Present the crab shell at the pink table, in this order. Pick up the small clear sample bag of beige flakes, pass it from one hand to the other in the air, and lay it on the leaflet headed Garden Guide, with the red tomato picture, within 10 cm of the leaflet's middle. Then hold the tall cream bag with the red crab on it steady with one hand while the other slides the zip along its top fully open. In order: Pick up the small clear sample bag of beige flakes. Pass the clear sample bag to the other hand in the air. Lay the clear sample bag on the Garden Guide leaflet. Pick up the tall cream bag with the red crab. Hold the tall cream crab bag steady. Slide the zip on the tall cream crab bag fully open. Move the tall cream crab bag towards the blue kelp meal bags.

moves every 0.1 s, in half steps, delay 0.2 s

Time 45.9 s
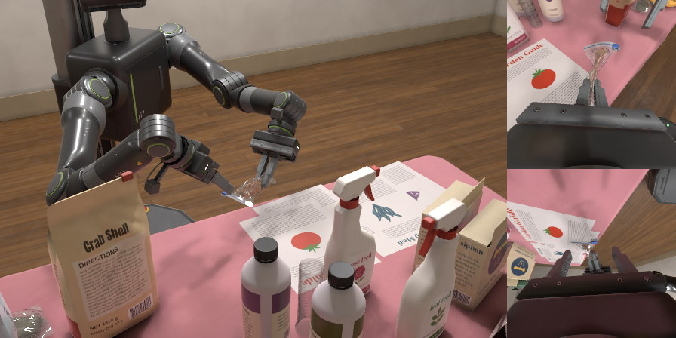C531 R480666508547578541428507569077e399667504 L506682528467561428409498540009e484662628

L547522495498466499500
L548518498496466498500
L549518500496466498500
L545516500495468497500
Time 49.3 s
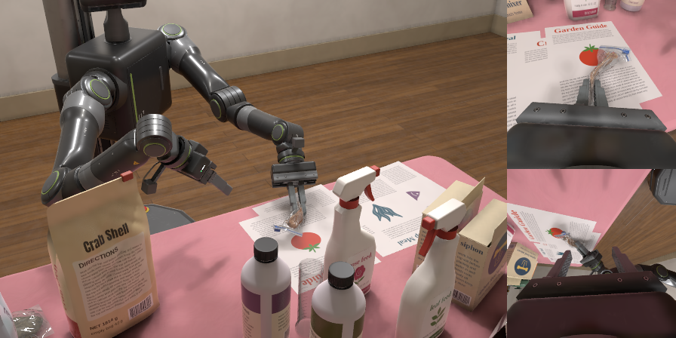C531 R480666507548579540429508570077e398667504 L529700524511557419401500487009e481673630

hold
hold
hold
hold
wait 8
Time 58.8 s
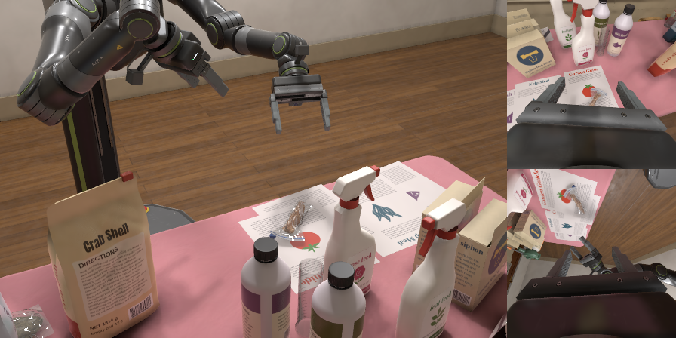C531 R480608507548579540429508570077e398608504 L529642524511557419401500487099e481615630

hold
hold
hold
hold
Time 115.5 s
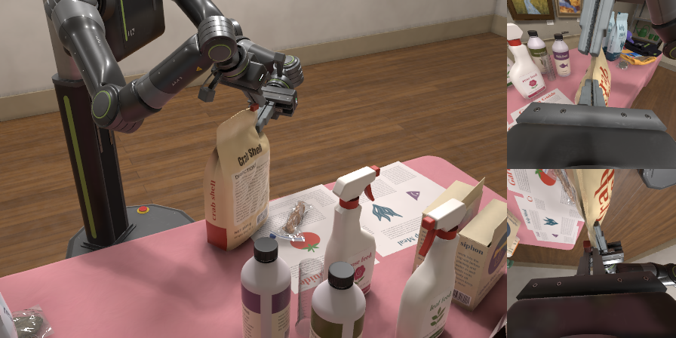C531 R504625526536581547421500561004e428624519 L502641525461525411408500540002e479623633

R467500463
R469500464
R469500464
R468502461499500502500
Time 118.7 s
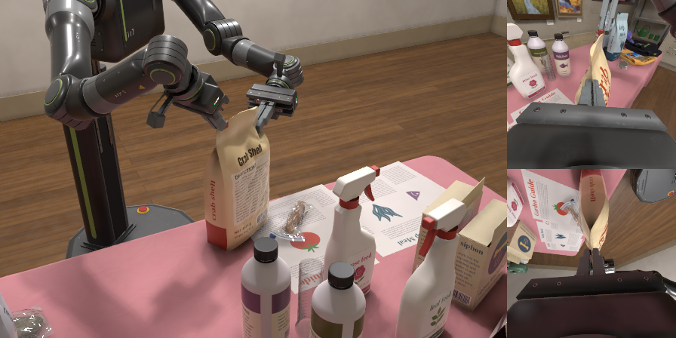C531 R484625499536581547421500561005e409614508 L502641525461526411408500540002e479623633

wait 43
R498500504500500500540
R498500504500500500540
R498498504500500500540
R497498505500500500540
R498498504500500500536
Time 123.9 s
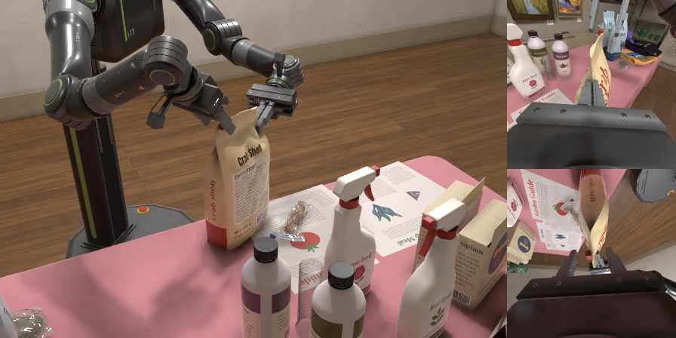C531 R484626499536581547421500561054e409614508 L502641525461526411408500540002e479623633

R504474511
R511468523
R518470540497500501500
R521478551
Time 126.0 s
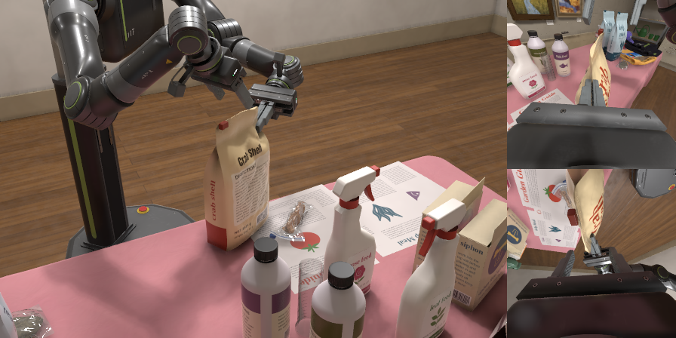C531 R492619515534583545421500561066e418616511 L502641525461526411408500540002e479623633

hold
hold
hold
hold
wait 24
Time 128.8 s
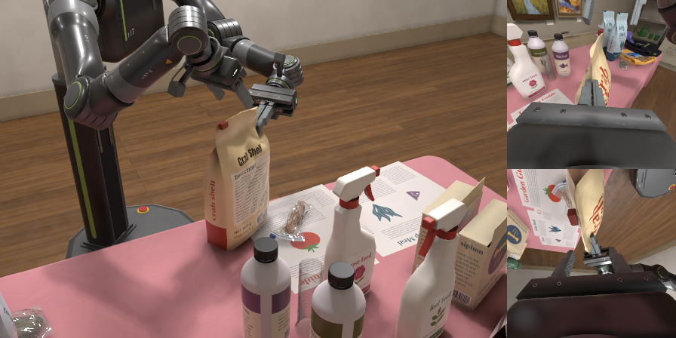C531 R492619515534583545421500561066e418616511 L502641525461526411408500540002e479623633

hold
hold
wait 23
L495498506498500499540
L495498506498500499540
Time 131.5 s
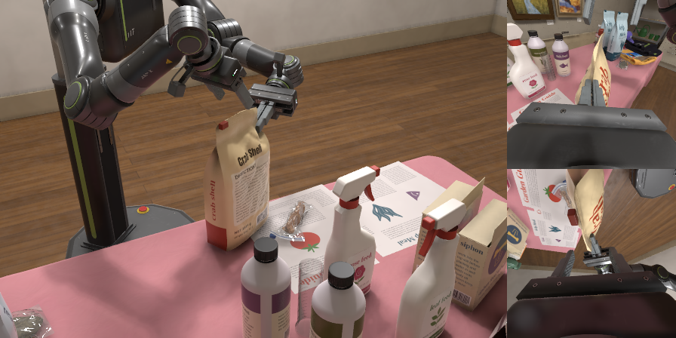C531 R492619515534583545421500561066e418616511 L502641525461526411408500540002e479623633

L495498506500500500540
L495498506500500500540
L496498504500500500540
L497496505500500500540
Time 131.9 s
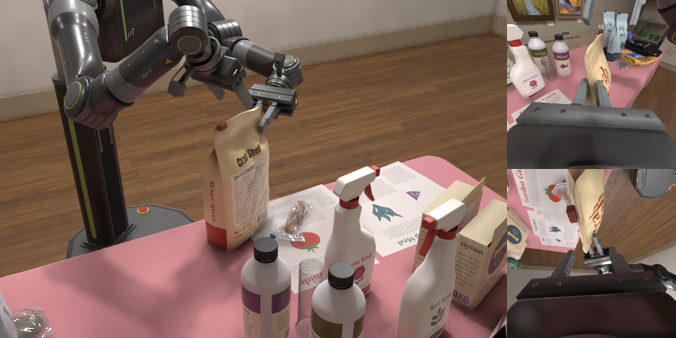C531 R492619515534583545421500561066e418616511 L502641525461525411408500540023e478623634

L496496507500500500540
L495496506500500500540
L495496506500500500540
L495496506500500500540
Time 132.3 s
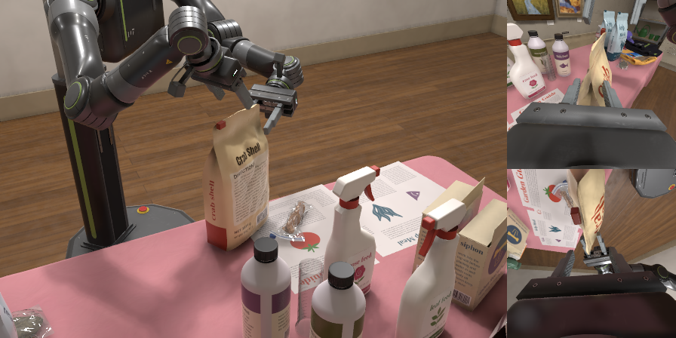C531 R492619515534583545421500561066e418616511 L502641525461525411408500540042e479623634

L496496507500500500540
L496496507500500500530
hold
hold
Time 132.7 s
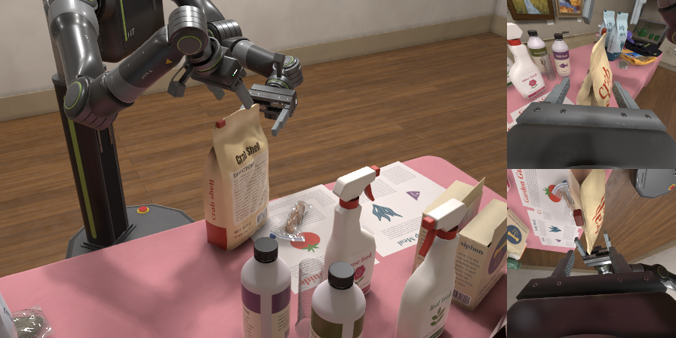C531 R492619515534583545421500561066e418616511 L501641525461526411408500540082e478623633

hold
hold
hold
hold
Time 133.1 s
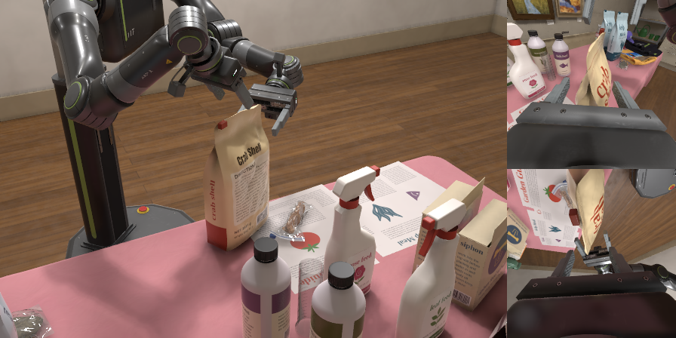C531 R492619515534583545421500561066e418616511 L502641525461526411408499540082e478623634

hold
hold
hold
hold
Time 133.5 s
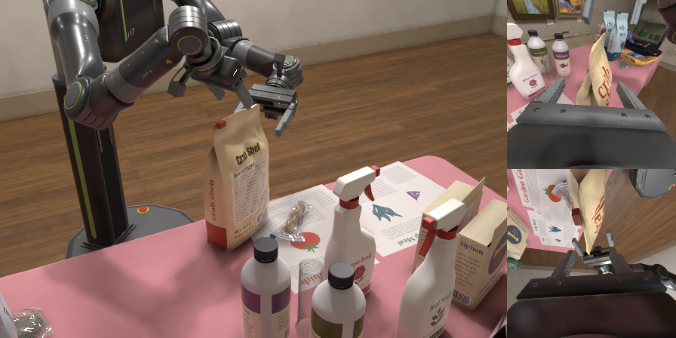C531 R492619515534583545421500561066e418616511 L502641525461526411408499540099e478623634

hold
hold
hold
hold
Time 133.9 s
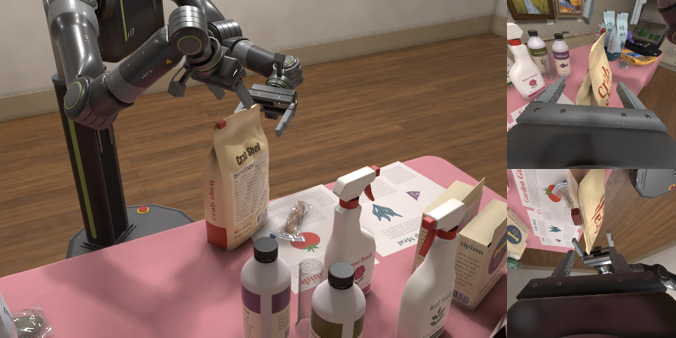C531 R492619515534583545421500561066e418616511 L502641525461526411408499540099e478623634

R498504504497500501500 L501492512498502499500
R501520503 L511482528497502501500
R503536504497500501500 L522472549496502503500
R503542504496500503500 L530470569
R501544503496500503500 L533472582
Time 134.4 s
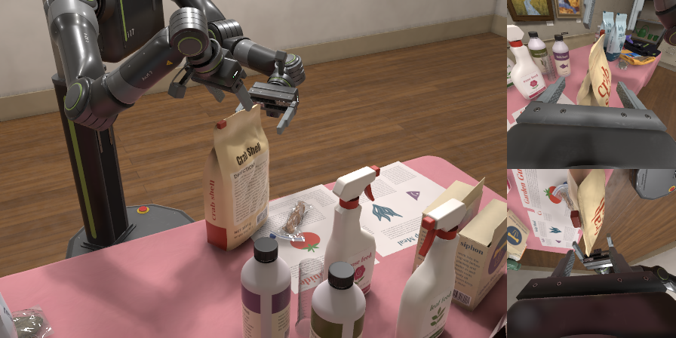C531 R492621515534583544421500561066e418618512 L503640527461525411409500541099e479624635

R501546503496500503500 L526480581501500498500
R498542504496500503500 L517488569
R498530504 L510494547501500498500
R498520504 L503496529
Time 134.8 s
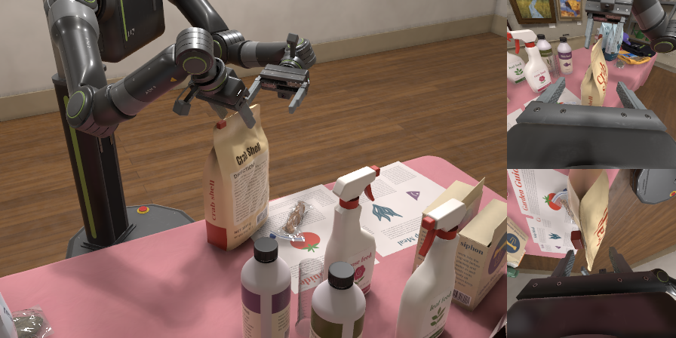C531 R493632515532585542420500561066e417623514 L510635543461524411409500541099e481635644

L500498513
R499500502 L500498504500500500500
R499496502497500501460
R498496504497500501460
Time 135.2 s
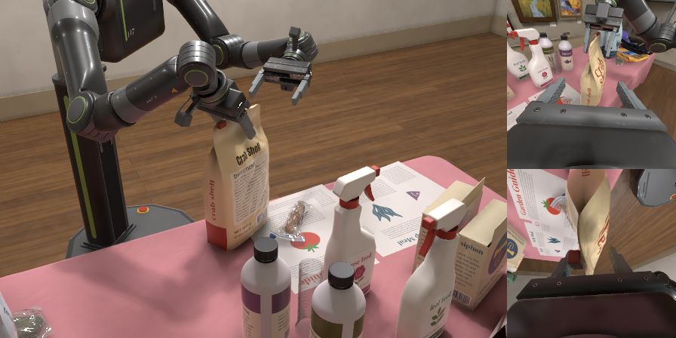C531 R493637515531585542420500561066e416626515 L512634550461525411409500540099e481639647

R498496504500500500460
hold
L496498503
R498498504500500500460
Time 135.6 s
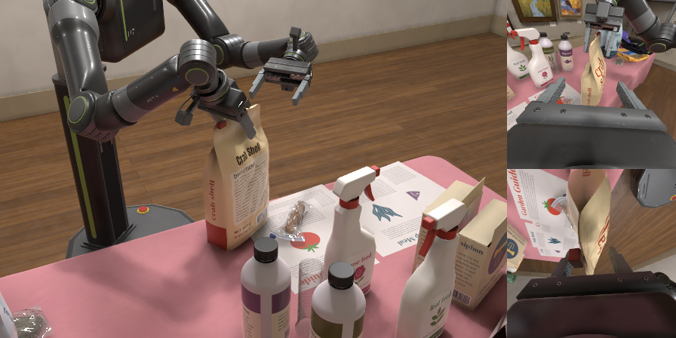C531 R493637515531586541420500561066e416626515 L512634550461525412409500540099e481638647

R498498504500500500460
R498498504500500500470
hold
hold
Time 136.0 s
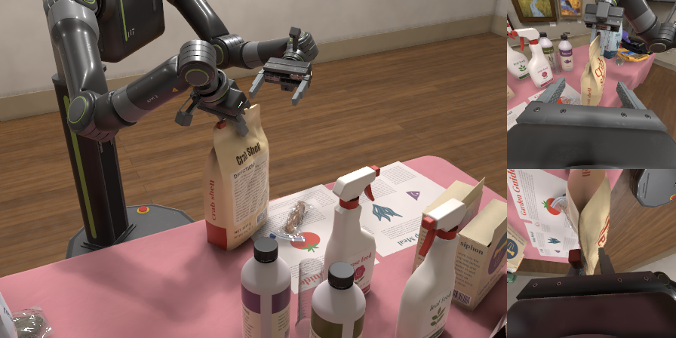C531 R493637515531586541420500561026e416626515 L512634550461525412409500540099e481638647

hold
hold
hold
hold
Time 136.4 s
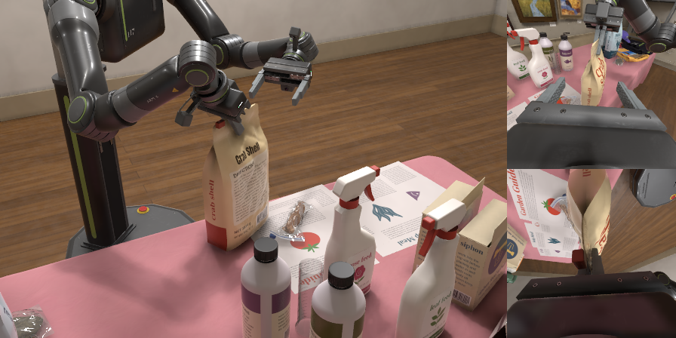C531 R493637515531586541420499561002e416626515 L512634550461525412409500540099e481638647

hold
hold
hold
hold
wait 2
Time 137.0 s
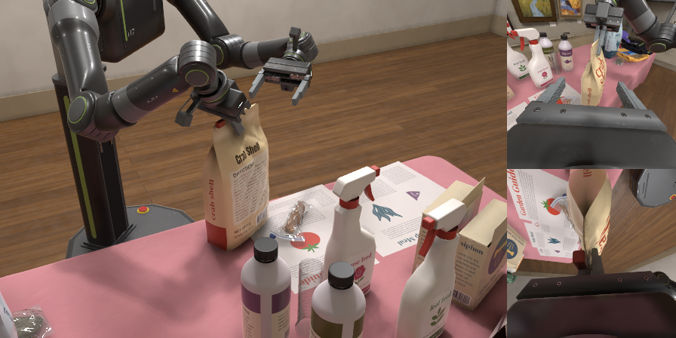C531 R493637515531586541420499561002e416626515 L512634550461525412409500540099e481638647

hold
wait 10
R498486504
R498476504
R499464502
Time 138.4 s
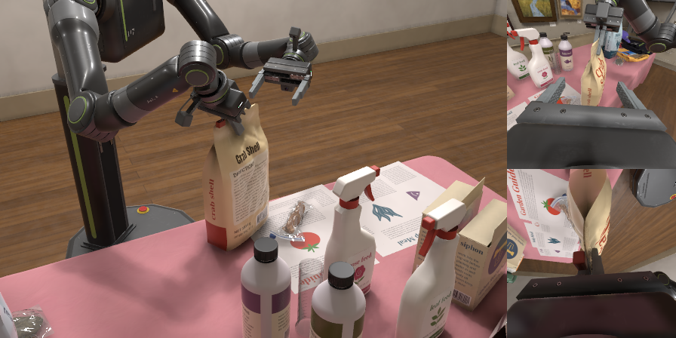C531 R493637515531586541420499561002e416626515 L512634550461525412409500540099e481638647

R498454504
R496452503
R495454502
R488458496
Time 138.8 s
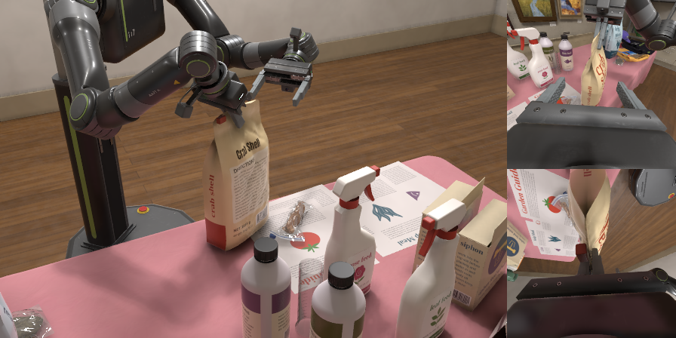C531 R493632515530586542421499561002e418624514 L512634550461525412409500540099e481639647

R487470491499502497500
R485482486499504497500
R480488481500506500500
R474486471500508500500
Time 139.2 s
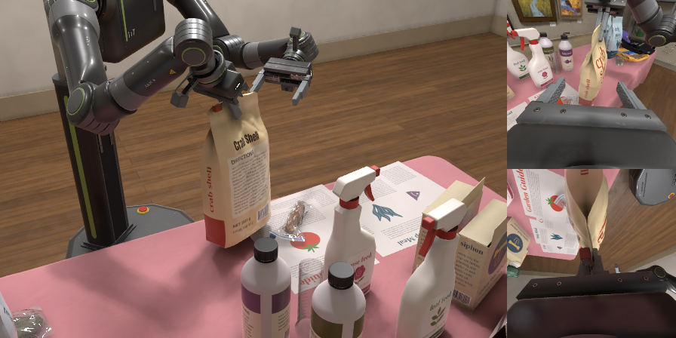C531 R492626513531586541421500561002e417620513 L512634550461525412409500540099e481639647

R467486463500508500500
R460488455501510498500
R456488446499512497500
R449488441498514499500
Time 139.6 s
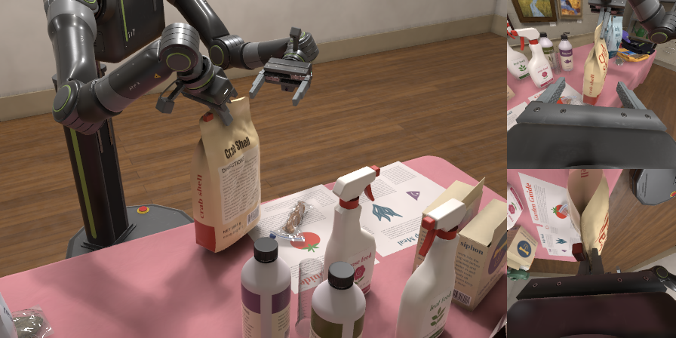C531 R487627505533586539425499566002e411618510 L512634550461525412409500540099e481639647

R448486435500516500500
R445486432500516500500
R440486427498518499500
R440486425498518499500
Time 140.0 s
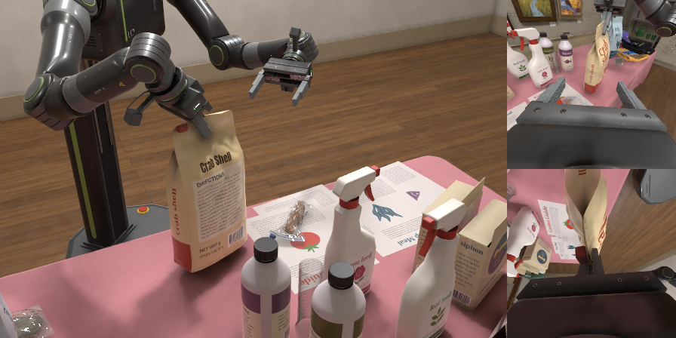C531 R477627491538585536432499574002e400612506 L512634550461525412409500540099e481639647

R438486424498518499500
R439488426498518499500
R440488427500518500500
R443486431500516500500
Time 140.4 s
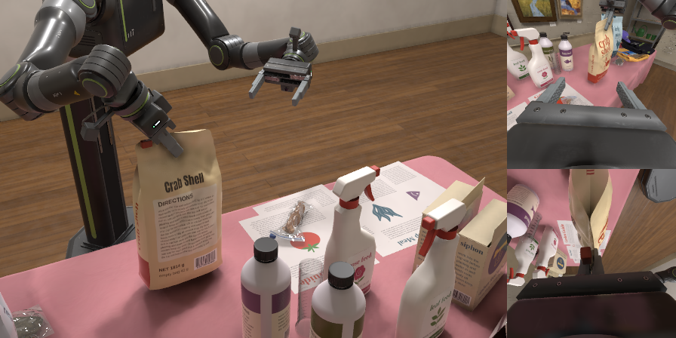C531 R464627473542586530443500582002e390606504 L512634550461525412409500540099e481639647

R445486436497516501500
R450486443497514501500
R455484448498512499500
R459484457498512499500
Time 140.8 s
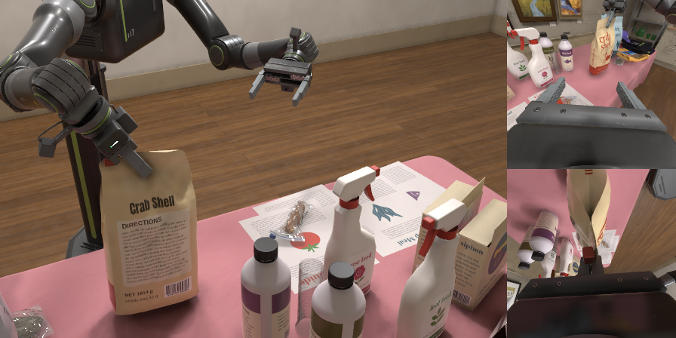C531 R454627459545586525452499588002e387600503 L512634550461525412409500540099e481639647

R465486467498510499500
R472486477500508500500
R477488484500506500500
R482490491497504501500
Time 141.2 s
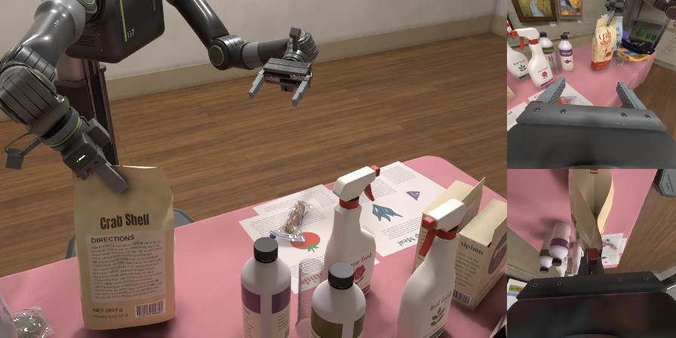C531 R445627446548585521460500592002e391596502 L512634550461525412409500540099e481639647

R487492500
R488496505498502499500
R491500509
R492504512
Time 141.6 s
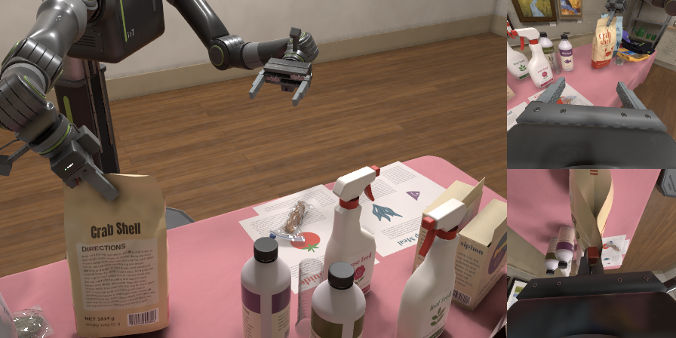C531 R443628442547586519463500593002e395593502 L512634550461525412409500540099e481639647

R494504512
R495502513
R495500513
R495500513
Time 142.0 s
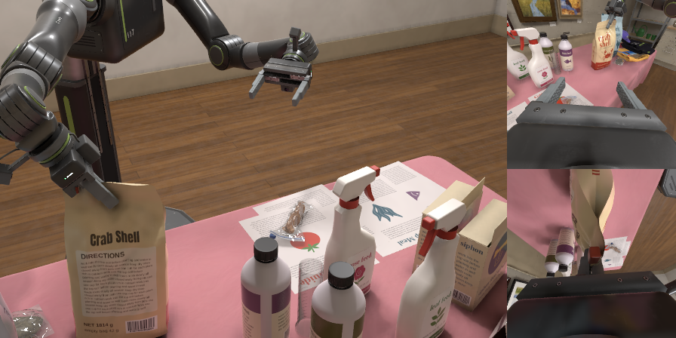C531 R442632441548586519463500593002e395594502 L512634550461525412409500540099e481639647

R496498512
hold
hold
R496492512
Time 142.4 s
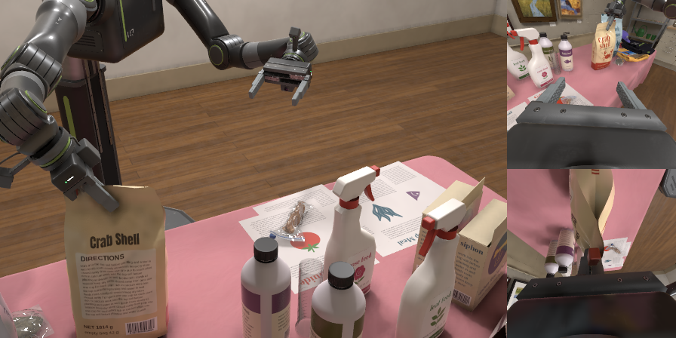C531 R442633442548586519463500593002e394595502 L512634550461525412409500540099e481639647

hold
hold
hold
hold
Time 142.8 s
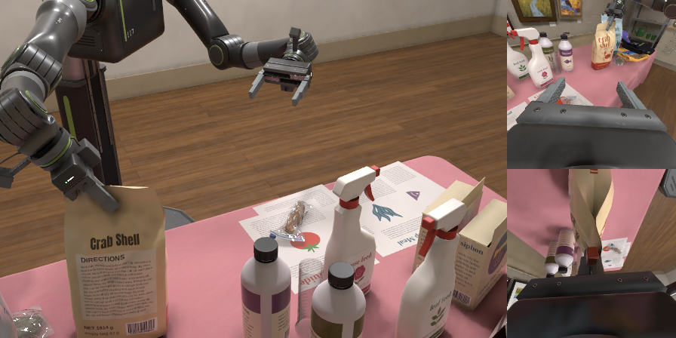C531 R442633442548586519463500593002e394595502 L512634550461525412409500540099e481639647

hold
hold
hold
hold
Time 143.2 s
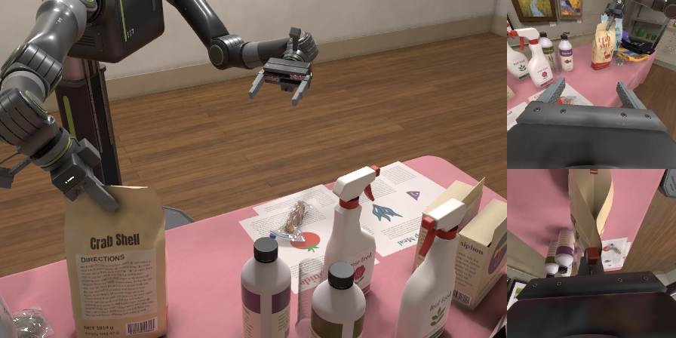C531 R442633442548586519463500593002e394595502 L512634550461525412409500540099e481639647

hold
R497492510501500498500
hold
hold
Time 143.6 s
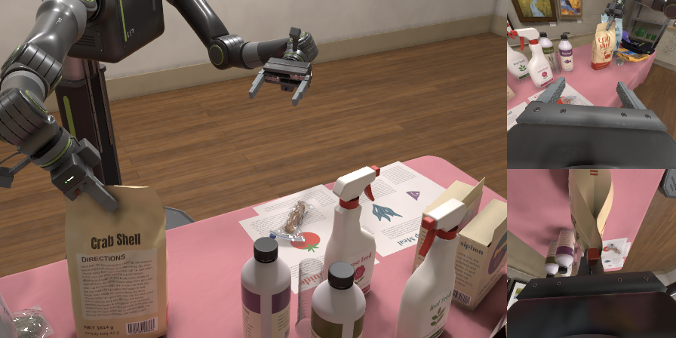C531 R442633442547586519463500593002e394595502 L512634550461525412409500540099e481639647

hold
R496492512
hold
hold
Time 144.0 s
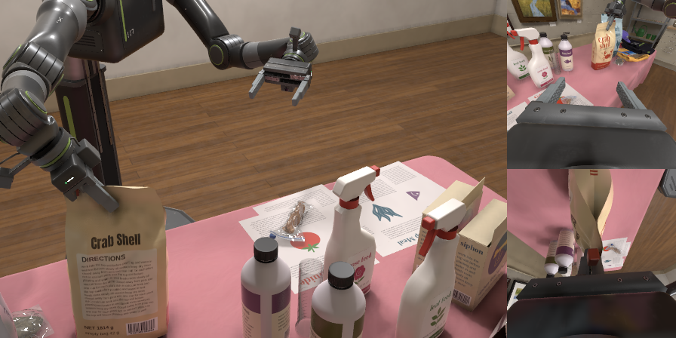C531 R442633442547586519463499593002e395595502 L512634550461525412409500540099e481639647

hold
hold
hold
hold
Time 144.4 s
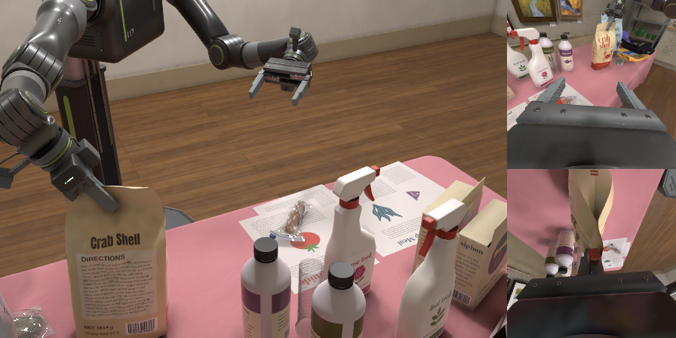C531 R442634442547586519463499593002e395595502 L512634550461525412409500540099e481639647

hold
hold
hold
hold
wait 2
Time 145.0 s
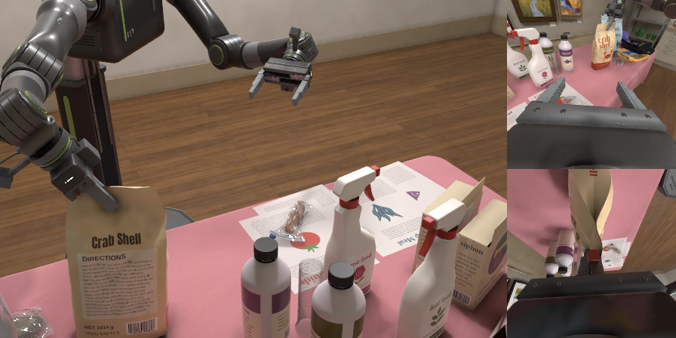C531 R442633442548586519463500593002e395595502 L512634550461525412409500540099e481639647

hold
hold
hold
hold
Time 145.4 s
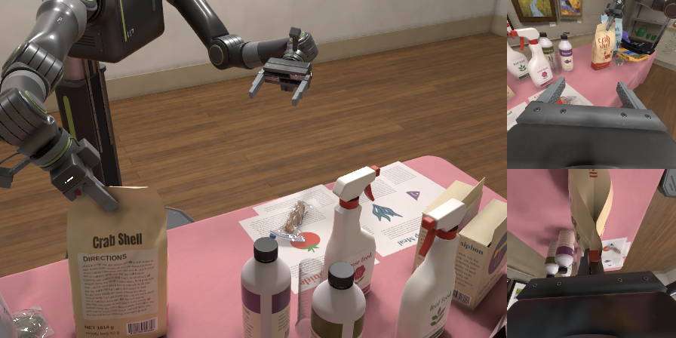C531 R442633442547586519464499593002e395595502 L512634550461525412409500540099e481639647

hold
hold
hold
hold
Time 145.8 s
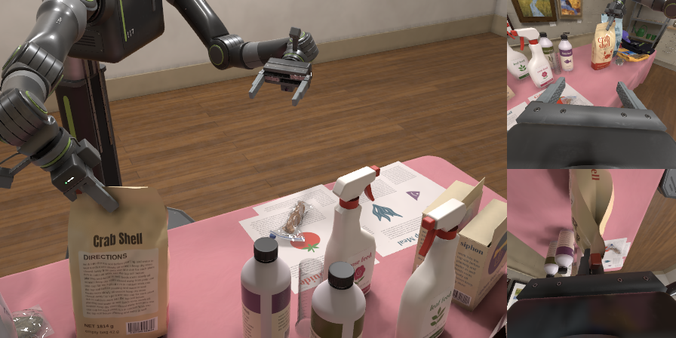C531 R442634442547586519463499593002e395595502 L512634550461525412409500540099e481639647

hold
hold
hold
hold
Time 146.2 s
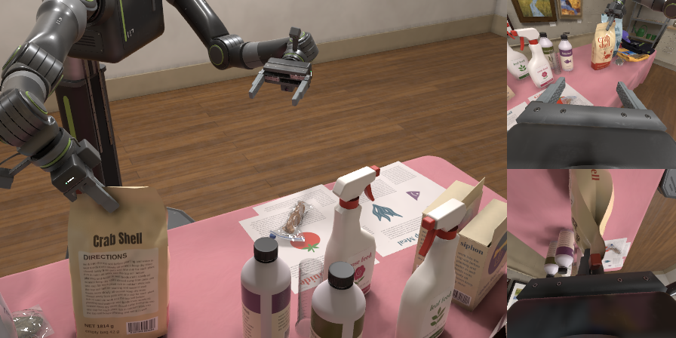C531 R442634442547586519463499593002e395595502 L512634550461525412409500540099e481639647

hold
hold
hold
hold
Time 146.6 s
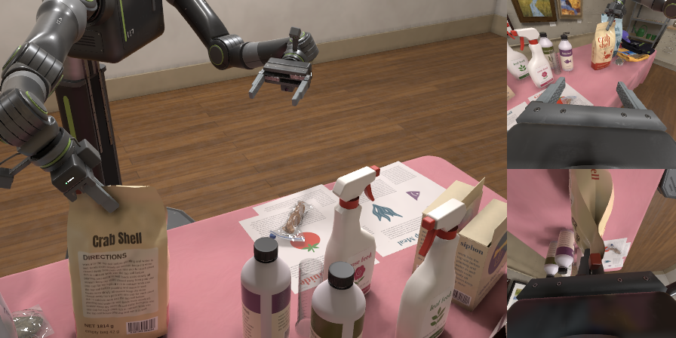C531 R442634442547586519463499593002e395595502 L512634550461525412409500540099e481639647

hold
R496482512
R496474512
R497466510
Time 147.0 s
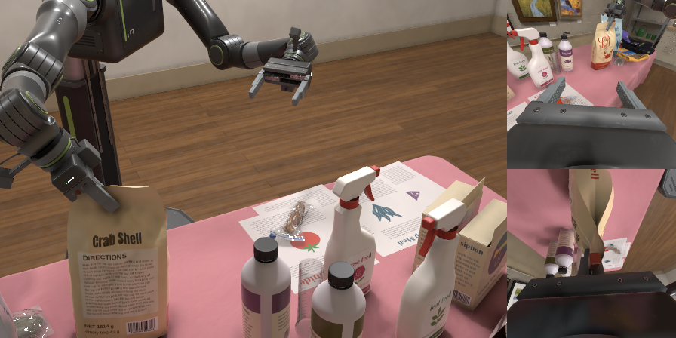C531 R442634442547586519463499593002e395595502 L512634550461525412409500540099e481639647

R496460512
R497460514499498497500
R495464515497494496500
R495474518496490496500
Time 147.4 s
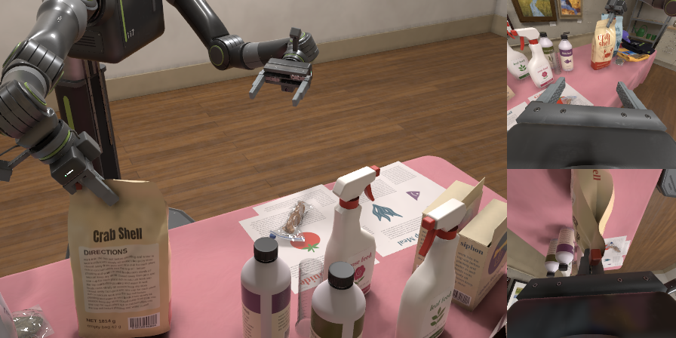C531 R443629441547586519463499593002e396593502 L512634550461525412409500540099e481639647

R497482519493486496500
R499486520491484495500
R501486521492482494500
R500486518492480494500
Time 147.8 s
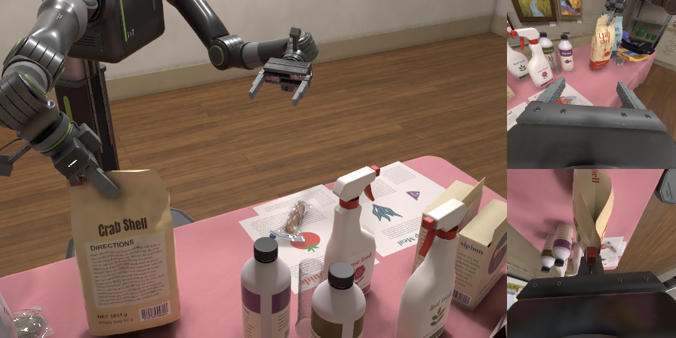C531 R443627443547586520455503589002e396592502 L512634550461525412409500540099e481639647

R502484519492480494500
R503484521492482494500
R499486520494484495500
R496486516496488496500
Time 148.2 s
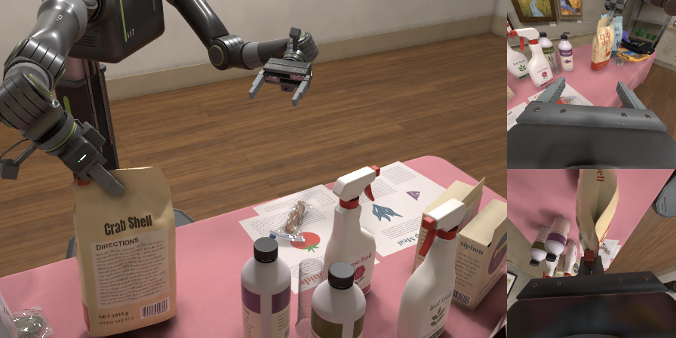C531 R445627444546586522442510581002e397592502 L512634550461525412409500540099e481639647

R497486514498494495500
R497490514497498496500
R495494513
R492500512
